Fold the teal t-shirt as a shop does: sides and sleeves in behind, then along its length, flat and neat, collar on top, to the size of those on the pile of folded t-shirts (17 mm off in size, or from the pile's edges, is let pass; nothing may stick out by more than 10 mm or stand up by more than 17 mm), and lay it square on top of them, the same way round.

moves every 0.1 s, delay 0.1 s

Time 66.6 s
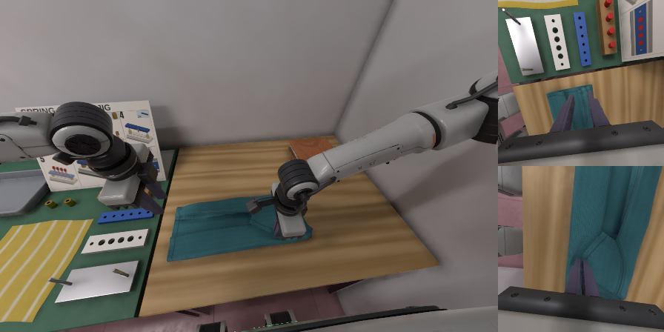C546 R517629303500600504489496599005e585527303 L435604310498599514488486598032e374525260 E493546

R497475505498506500500
R494474508498507500505
R491473513498509500500
R487473516498510500504
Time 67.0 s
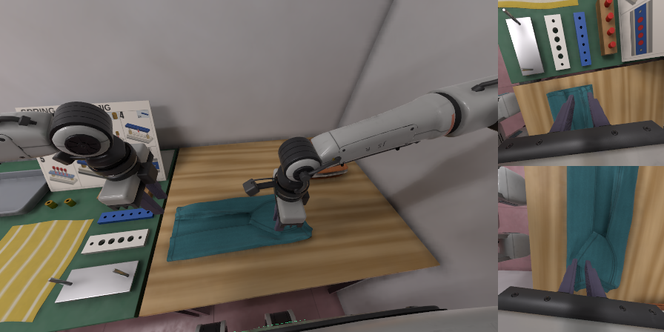C546 R516618306500600502499498600019e586522302 L435604310498599514488486598032e374525261 E493546

R484476518498512500500
R483479519499513500503e482489503
R483482519500514500500
R483485518500515500500
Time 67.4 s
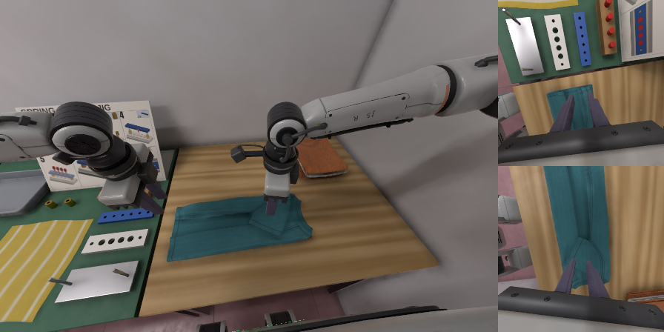C546 R509607314500600500518500598026e579518303 L435604310498599514488486598032e374525260 E493546

R483488517500515500500
R483491516500515500504
R485493514501513500500
R488495511501510500500
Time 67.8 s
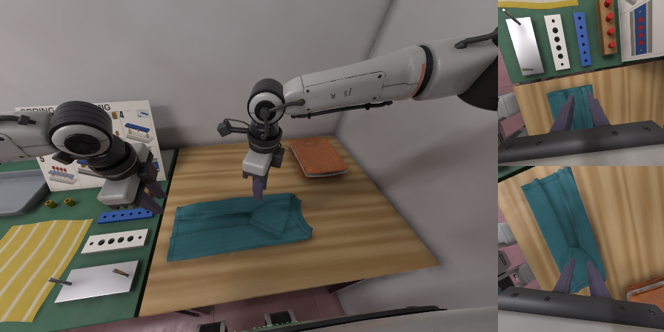C546 R501602321500600499540501592030e571516305 L435604310498599514488486598032e374525260 E493546

R493497507500506500500
hold
hold
hold
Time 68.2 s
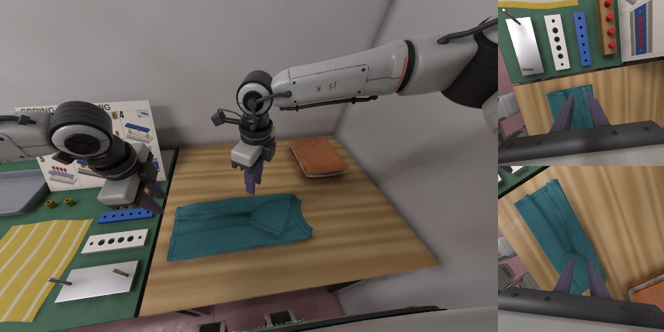C546 R499601323500600499547500588030e569516305 L435604310498599514488486598032e374525260 E493546

hold
B500500501
B500500511
B500500528
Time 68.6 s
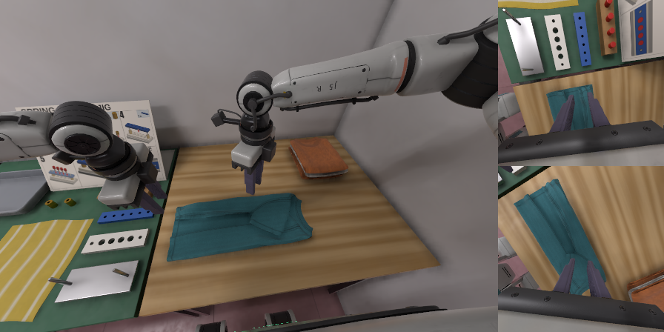C546 R499601323500600500547500589030e569516305 L435604310498599514488486598032e373525260 E493546

L499500499 B500500544
R498500500 L499500499500499499500 B500500554
B500500556
L500500500500500500500 B500500549
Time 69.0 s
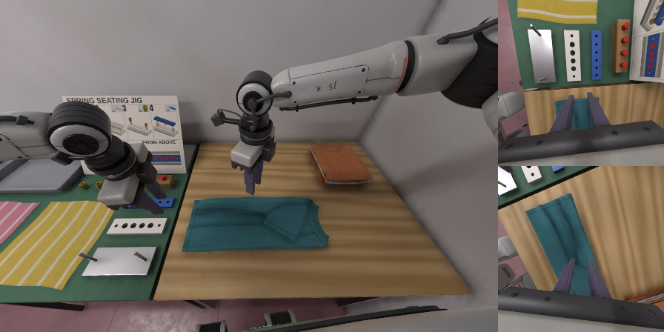C546 R498601323500600500547500589030e569516305 L435604310499599514487486598032e373525260 E493546

B500500535
R501500500 B500500516
R502500500 L501500501
hold
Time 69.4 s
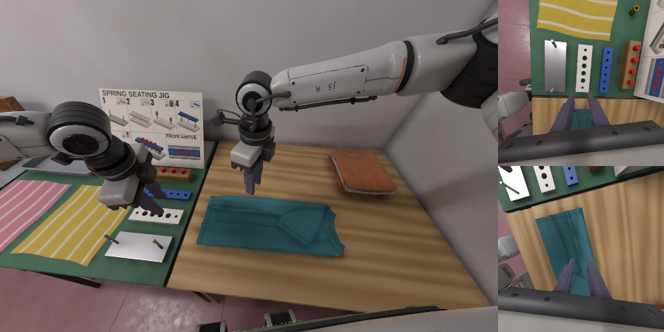C546 R499601323500600500547500589030e569516305 L435604310498599514488486598032e373525260 E493546

hold
hold
R497500502500504500500 L502500499500496499500
R494500503500508500500 L506500497500491499500
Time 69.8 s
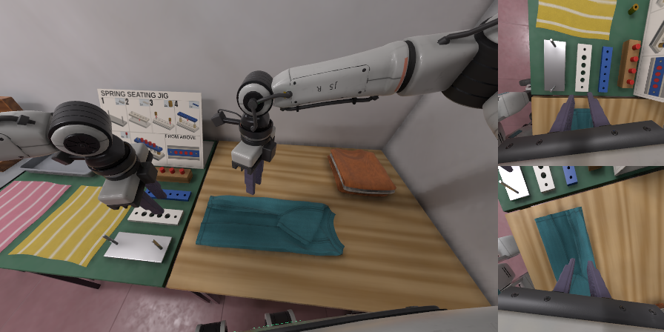C546 R498601324500600500549500587030e569516305 L435604310499599514485486598032e374525260 E493546

R492501504499510500500 L508501496499489499500
R490501505499511500500 L509501496499488499500
R489501506500511499500 L509501495499487499500
R487502507500512499500 L510502494499487498500
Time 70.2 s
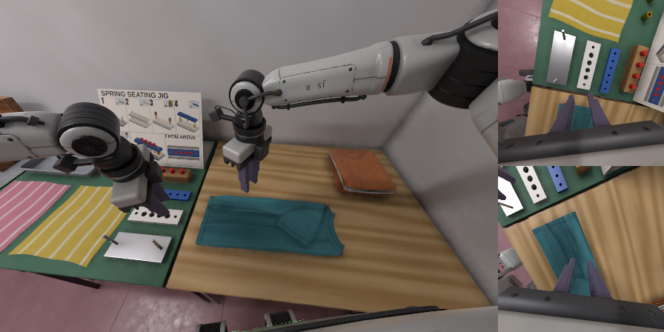C546 R494601326501600499562501579030e564517306 L439604308497599513467487594032e376525263 E493546

R486503507500512500500 L512502494499486498500
R486503507500513500500 L513503493499486498500
R485504506500513500500 L513504493499486498500
R484505506500513500500 L513505493500485498500
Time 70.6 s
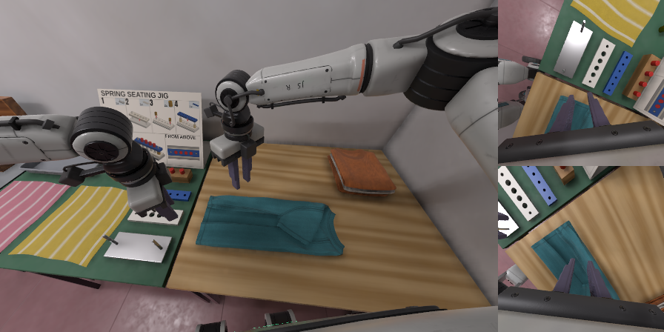C546 R488603329501600498576501565030e556518307 L444605305498599511448490585032e378525267 E493546

R484506507500513500500 L513506493499485498500e509497509
R485506507500514500500 L513506494499484498500
R485507506500514500500 L513506494499484498500
R484508505499514500500 L512508494499485498500
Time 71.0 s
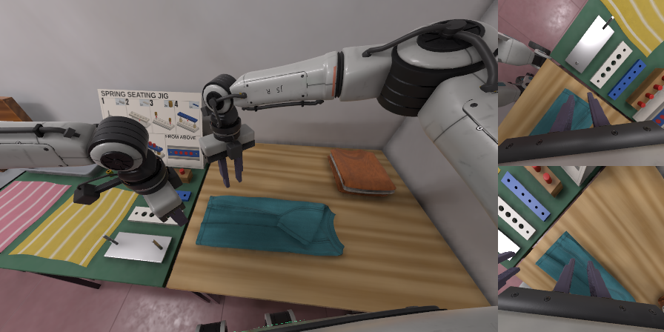C546 R481606331501600497588500547030e549521307 L450608302498600509429492570032e382525271 E493546

R485509504499514500500 L512509495499485498500
R486509504500514500500 L511509495499485498500
R486510504500513500500 L510509496499485499500
R487510503500513500500 L510509496499485499497
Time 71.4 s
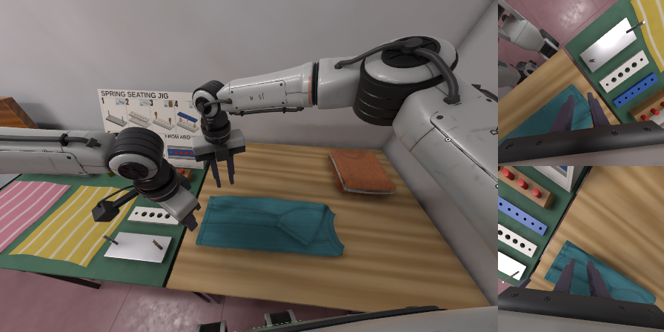C546 R474610333501600496596501528030e541525307 L455612300498600507414495551032e386527275 E493546

R488511502500513500500 L509510497500485498500
R488511501500512500500 L508510497500486498500
R489512499500512500500 L507512497499486498500
R489514498500512500500 L506513499499487498500
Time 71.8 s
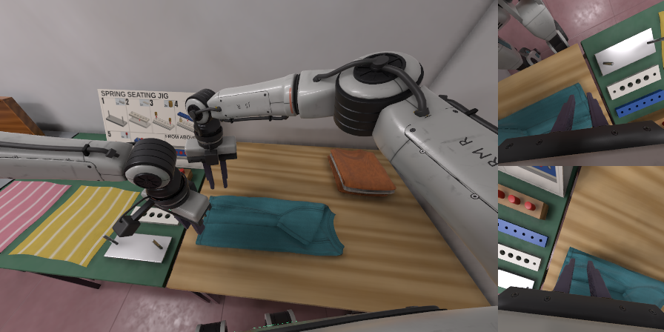C546 R469615333500600495600500509030e535528306 L459617299499600506405497531029e389530278 E493546

R490515498500511500500 L506514499499488498500e504506504
R490517497500510500500 L505515498500489499500e506506505
R493517497500509500500 L504515499500490499500e504508504
R495516497500507500500 L503515500500492499500
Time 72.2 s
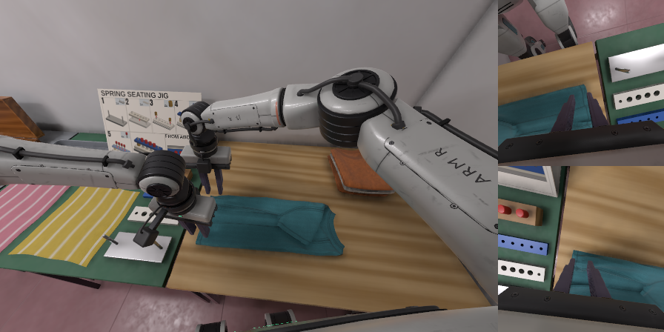C546 R465622332500600495600500493030e531533305 L461623298500600505401499514029e391533280 E493546

R497515498500504500500 L502514500500496499500
R498513499 L501512500
R499512499 L500511499
R499512499 L500510500500500500500
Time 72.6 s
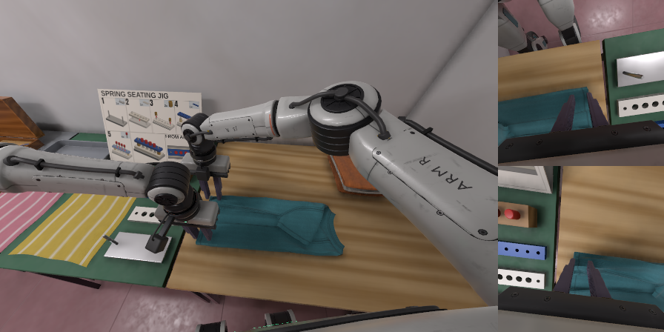C546 R464628331499600495599500489030e529536305 L461629298501600505401500511029e391537280 E493546

R500511500 L500509500
R500510500 L500508500
R500508500 L500506500
R500506500 L500505500
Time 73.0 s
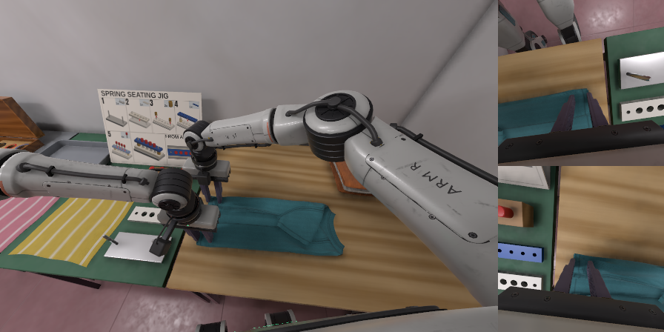C546 R464632331499600495599500489030e528539305 L461632298501600505401500511029e392539281 E493546

R500504500 L500504500
hold
hold
R500503500500500500497 L499503500500500500497
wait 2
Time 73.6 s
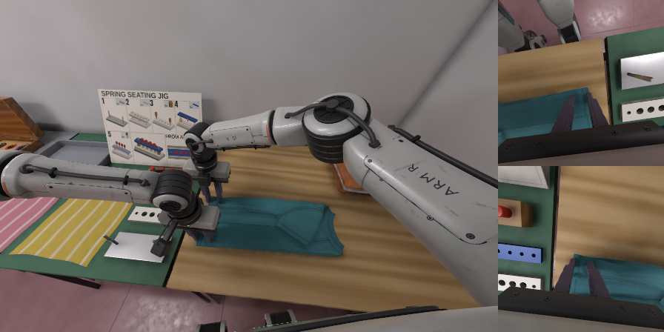C546 R464633332499600495599500489030e528539305 L461633299500600506401500510027e392539281 E493546

hold
hold
hold
R500503500500500500497 L499503500499500500497
hold
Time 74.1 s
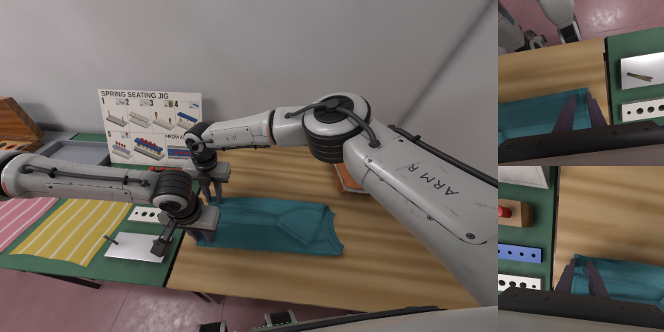C546 R464633332499600495599500489025e528539305 L461633299500600506401500510024e392539281 E493546

hold
L499503500500500500500
R500503500499500500497 L499502500500500500497
hold
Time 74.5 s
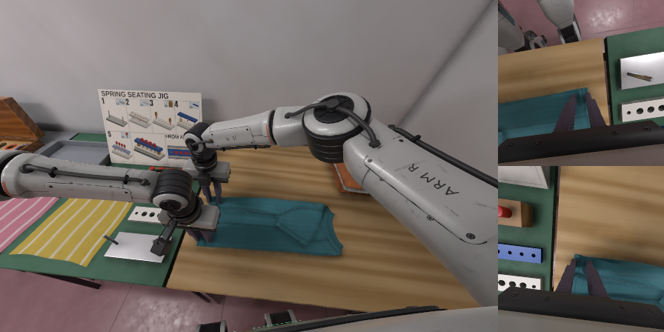C546 R464633332499600495599500489022e528539305 L461633299501600505401500510021e392539281 E493546

R499503500500500500500
hold
R500502499500500500497 L499503500500500500497
hold
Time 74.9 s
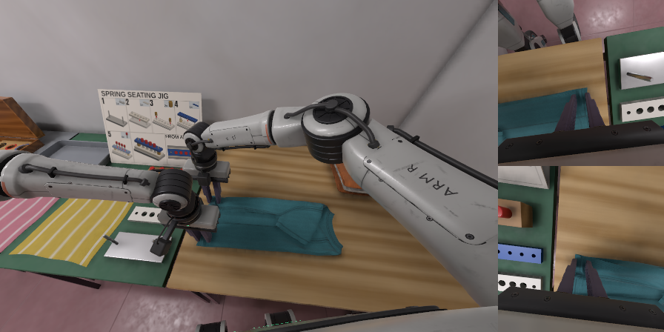C546 R464633332500600495599500489019e528539305 L461633299501600505401500510019e392539281 E493546

R499503500
hold
R499502499500500500497 L499502500500500500497
hold
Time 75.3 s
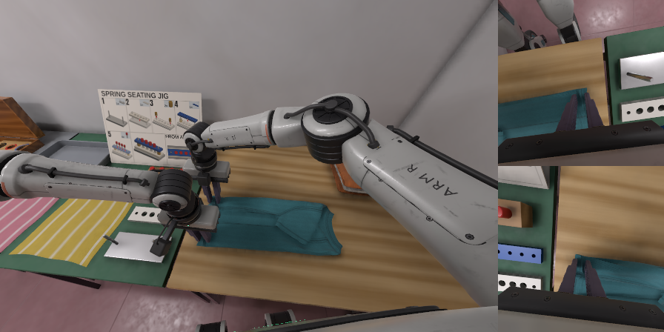C546 R464633332500600495599500489017e528539305 L461633299501600506401500510016e392539281 E493546

hold
hold
R499503500500500500497 L499503500499500500497
hold
R499502499 L499502499500500500500
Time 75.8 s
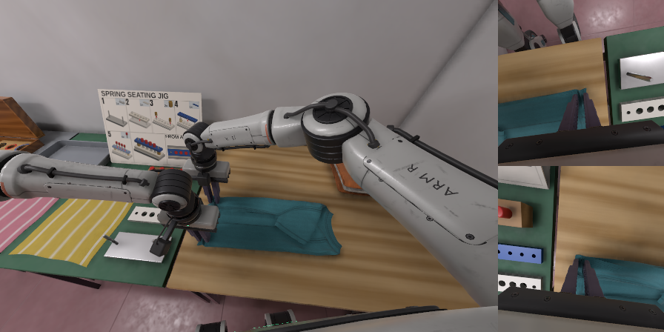C546 R464633332500600495599500489014e528539305 L461633299501600505401500510013e392539281 E493546

hold
R499502499499499501494 L499503500500500500495
L498502500
R499502500500500500500
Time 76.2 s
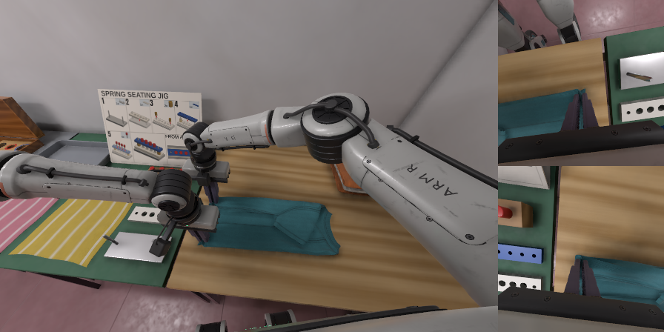C546 R464633332499600495599500490006e528540305 L461633299501600506401500511008e391539281 E493546

hold
hold
R499502499500500500495 L499503500500500500495
hold
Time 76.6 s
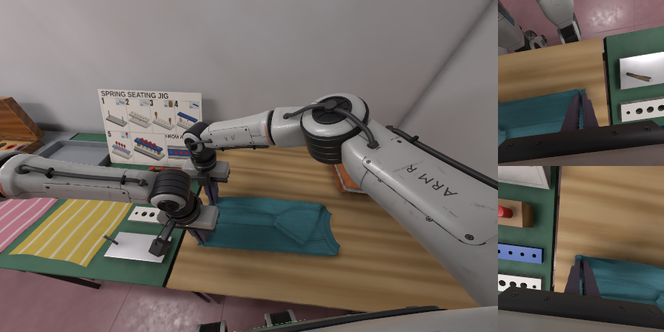C546 R464633332500600495599500490003e527540305 L461633299501600506401500511005e391539280 E493546

hold
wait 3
R500498499499500501500 L499498500499500501500
R500493499 L500493500
R501488500500500501500 L501489500500500501500
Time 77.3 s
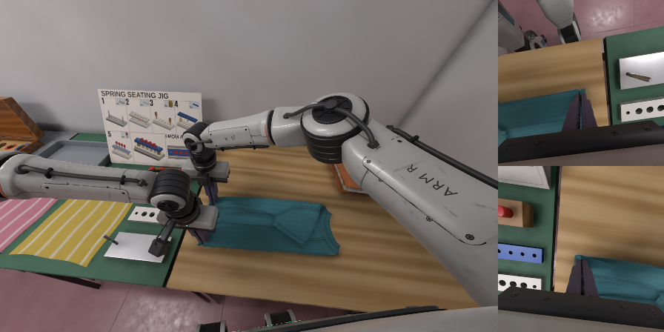C546 R464632331499600495599500490003e529539305 L461632299500600505401500511005e391538280 E493546

R502485500 L501485499e504489501
R502484500500500501500e506486501 L501484500500500501500
R501483500 L501484500500500502500
R501483500500500501500 L502484499
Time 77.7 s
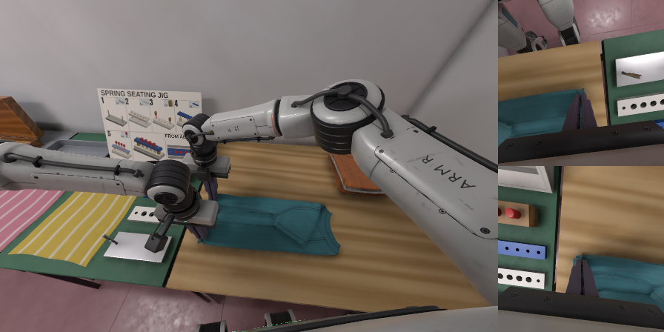C546 R464625331498600495599502490003e531533305 L461625299499600505401498510005e392533281 E493546

R502485499 L502485499500500501500
R502487500 L501487500
R501490500499500501500 L501490500
R500495499 L501494500
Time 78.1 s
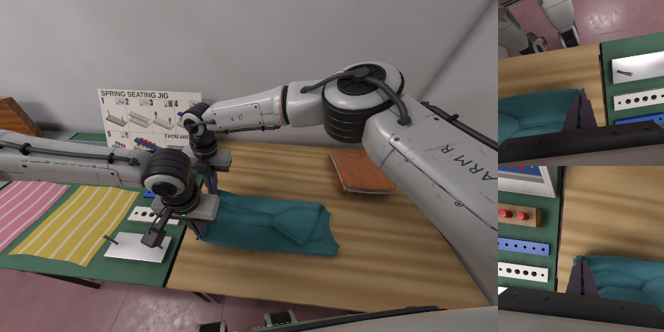C546 R465619331497600495599503490003e533529306 L462619298498600506401497510005e393530281 E493546

R500498500500500500500 L500498500500500501500
hold
hold
R500501500
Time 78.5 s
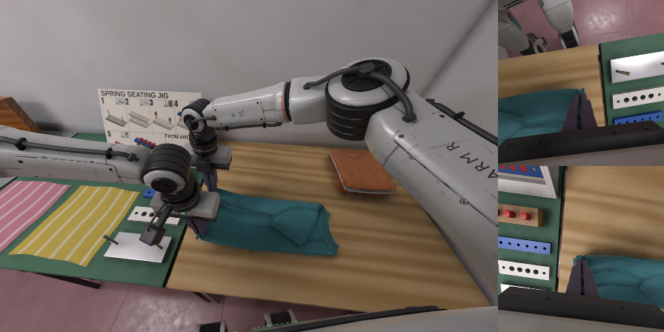C546 R465618331496600495599503490003e534529306 L462618298497600506401496510005e393530281 E493546

hold
R500500500 L500499500
R500495500 L500495500
R499489500 L500490500
R499485500500500501500 L499485500
R499483500 L499483501500500501500
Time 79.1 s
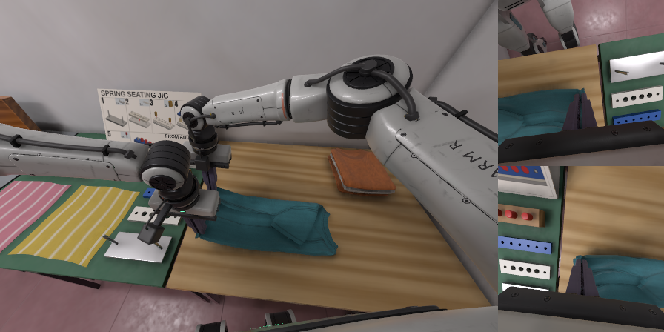C546 R465615331496600495599504490003e534527306 L462615298497600505401496510005e392528280 E493546

R500481500500500501500 L499481500
R500480500500500501500 L499480500500500502500
R500478500500500501500 L500478500
R500477500500500502500 L500477500500500502500
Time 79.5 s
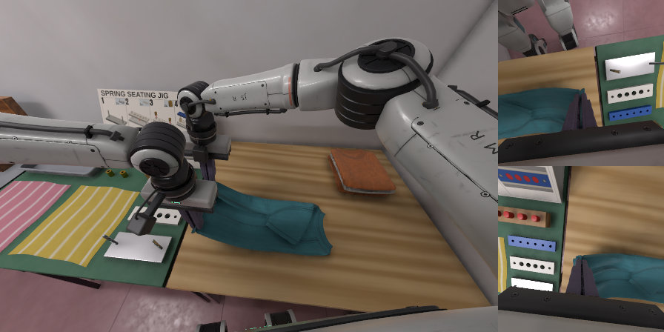C546 R465606331494600495599505490003e536522305 L461606298495600506401495510005e393523279 E493546

R500477500 L500476500500500502500e503484498
R500476500500500502500 L500477500500500502500e505484498
R501476500500500502500 L501477500500500502500e505485498
R502477500500500502500 L502477500500500503500
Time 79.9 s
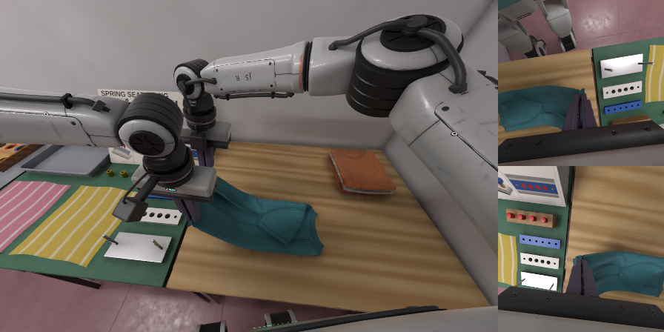C546 R465596331491600496599508490003e539517305 L462596298492600506401492510005e394517278 E493546

R502478500500500503500 L502478500501500503500
R502480499500500503500 L503480500501500503500
R504482499500500503500 L504482499500500503500
R506484499500500503500 L507484499500500503500
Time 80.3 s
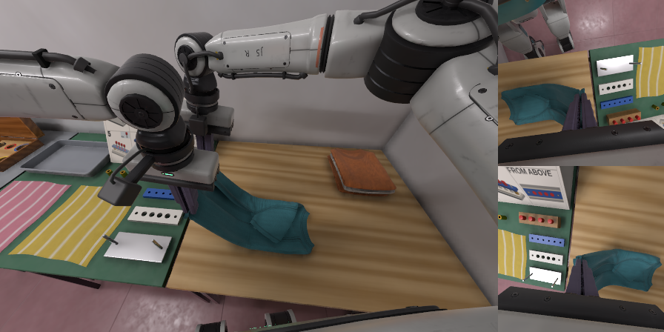C546 R466586331487599496599513490003e544513304 L463586298488599507401488510005e398512279 E493546

R508487499500500503500 L508487499500500504500
R508490499500500503500 L508490499500500504500
R505494499 L505494500
hold
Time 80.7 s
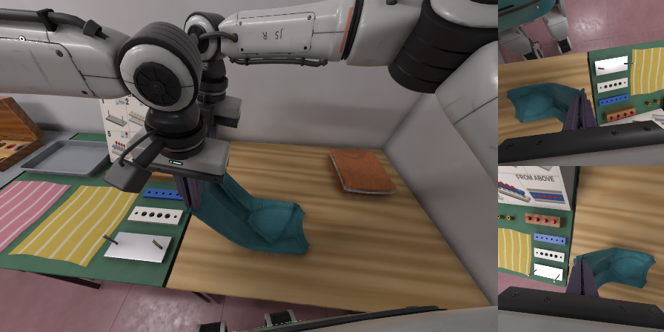C546 R469581331483598496598517490003e550510304 L466581298483598507402483510005e404508280 E493546

hold
hold
hold
R500500501501500501500
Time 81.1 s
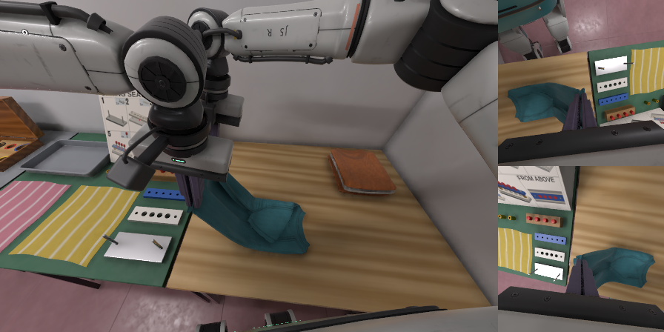C546 R469581331483598496598517490003e550510304 L466581298483598507402483510005e404508280 E493546

L499500500
R497499501500500500500 L497500500
R493499501 L493499501
R488499501 L488498502
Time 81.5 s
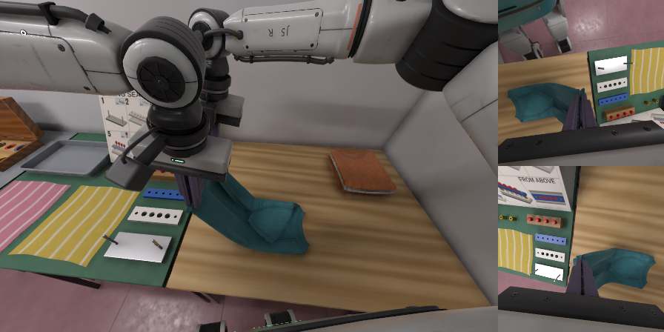C546 R468581331482598496598517490003e548511304 L465581298483598507402483510005e402508279 E493546

R484498501 L484497502
R480498502 L480497502
R478498502 L478498502
R477499502 L477499503
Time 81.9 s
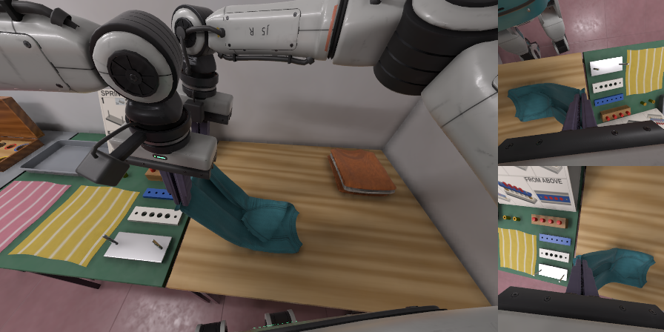C546 R461580332482598496598517490003e539512303 L458580299484598507402483510005e395510275 E493546

R477500503 L477500503e482501487
R479501503 L479501502
R482501502 L482501502
R487501501 L486501501
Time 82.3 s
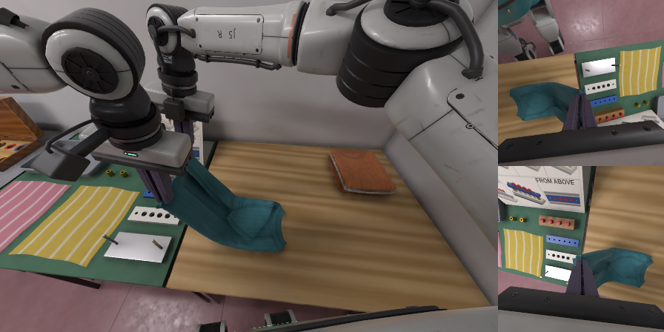C546 R451580333483598496598517490003e529515301 L448580300484598507402483510005e388511270 E493546

R492501501 L492500501
R500500501501500501500 L501500500
R507500500 L508500499501500501500
R514500499500500502500 L513500499501500502500
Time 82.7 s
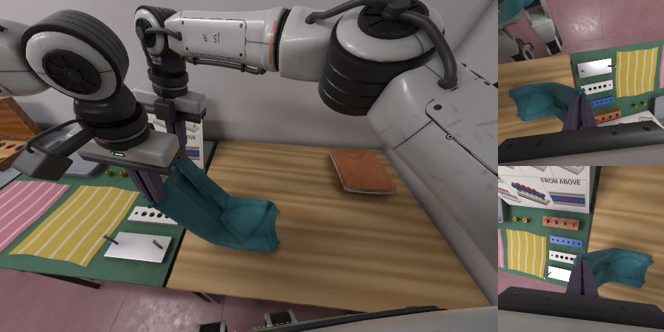C546 R449580333482598497598518490003e529515301 L446580300483598507402483510005e388511270 E493546

R517501498 L516501499500500502500
R519501498500500502500 L519501498500500502500
R520502498500500502500 L521502497500500502500
R523503497500500503500 L523504497500500502500
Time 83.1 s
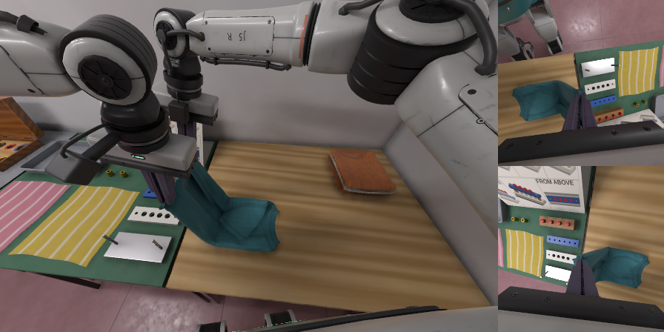C546 R457581332479598497597521490003e541513304 L453581299480598507403479510005e396509276 E493546

R524506497500500503500 L525507498500500503500
R525509497500500503500 L525509497501501503500
R525511497500500503500 L525511497501501503500
R525514497500500503500e532502500 L524513497500500503500e532499513
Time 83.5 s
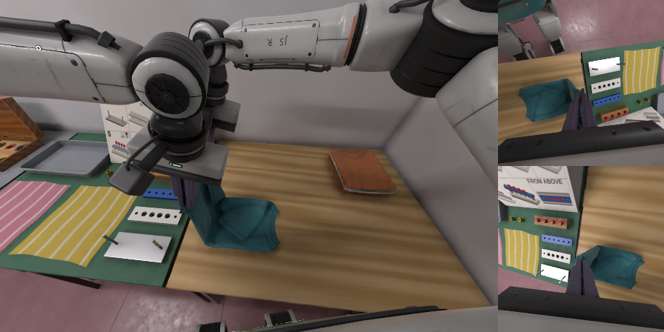C546 R467584331475597498596525490003e556513305 L464584298476597508404475510005e409509283 E493546

R524516497499500503500 L524515498500500503500
R523516498500500503500 L523517498501500503500
R522518498500500503500 L521518498501500503500
R520517498500500503500 L520517498
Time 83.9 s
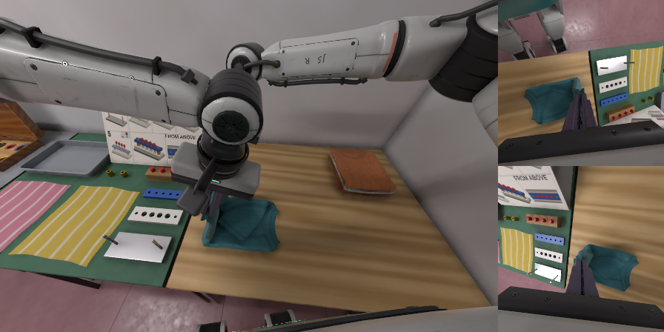C546 R478591330470595498595530490003e569516305 L475591297470595508405470510005e423511288 E493546

R519517498500500502500 L519517498500500501500
R517517498500500501500 L517517498500500501500
R515516498500500501500 L516516498500500502500
R513514498500500501500 L514514498
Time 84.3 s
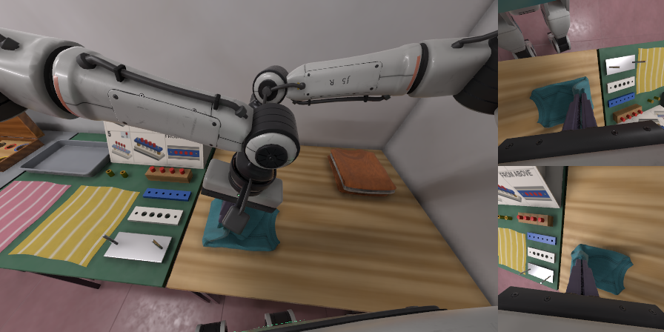C546 R485598329467594498594533490003e577519304 L483598296468594508406467510005e433515291 E493546

R512513499500500501500 L511512499
R509510499 L509510499501501500500
R507507499 L507508499
R504504500
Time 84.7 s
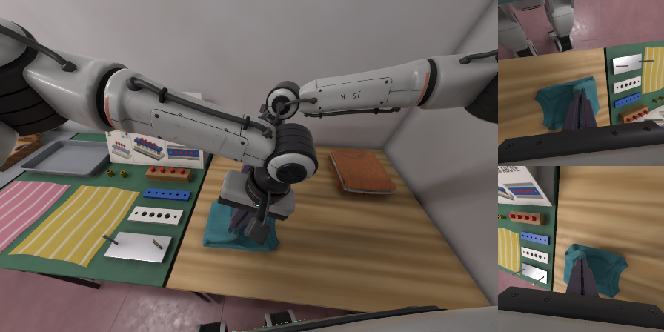C546 R490603328466594498594534490003e581522303 L487604296467594509406466510005e438518292 E493546

R501502500 L500501500
hold
L500500500
R500500500500500501500
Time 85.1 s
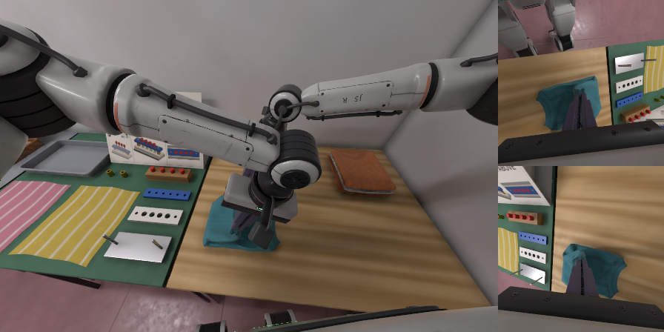C546 R491604328466594498594534490003e582522303 L488604296467594509406466510005e438518292 E493546

hold
L500500500500500501500
Le498510503
Le496519505
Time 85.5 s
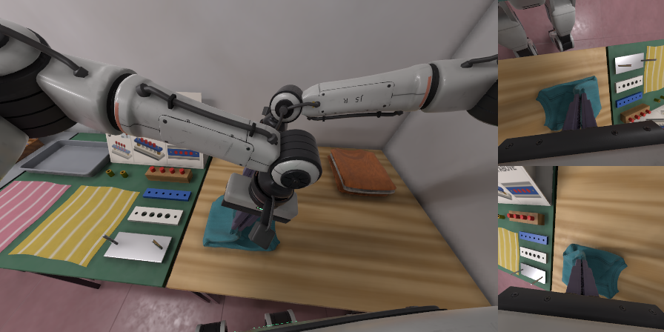C546 R491604328465594498593534490003e582522303 L488604296467594509407466510005e438519292 E493546

Le494526506
Le495527505
R501501500 L501501500e499521503
R504503500 L504504500e504508501
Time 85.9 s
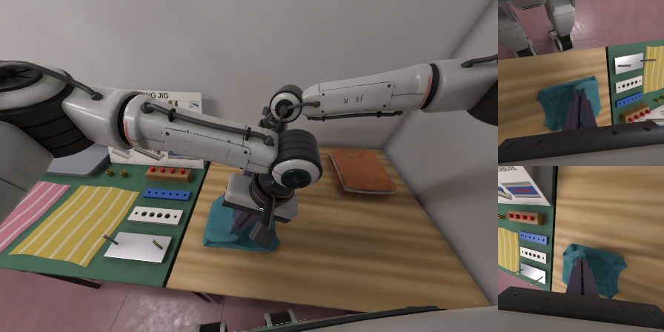C546 R491604328465594498593534490003e582522303 L488604296467594509406466510005e436529294 E493546

R507506500 L507507499e508498500
R509509499 L509509499e512495499
R510511499 L509511499
R510512499 L510512499
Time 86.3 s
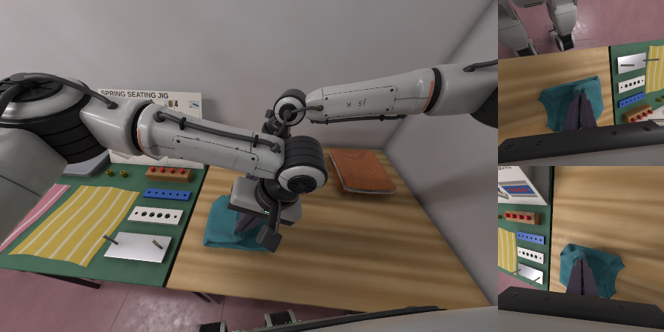C546 R494607328465594498593534490003e585524303 L491607295466594509407465510005e441529294 E493546

R511513498 L512513499
R512515498e507503498 L512514498
R512516499 L512515498500500499500
R511515499500500499500 L512516499
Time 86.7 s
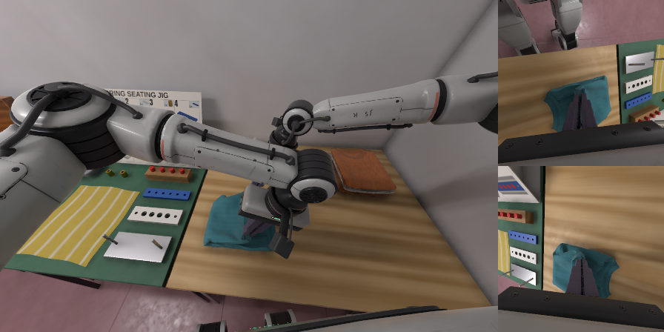C546 R499614328465594498593534490003e588526302 L496614295466594509407466510005e446533294 E493546

R511515499 L511516499500500499500
R510515499500500499500 L510515499500500499500
R510515499 L510514499e506516500
R509513499 L508513499500500499500e506513500
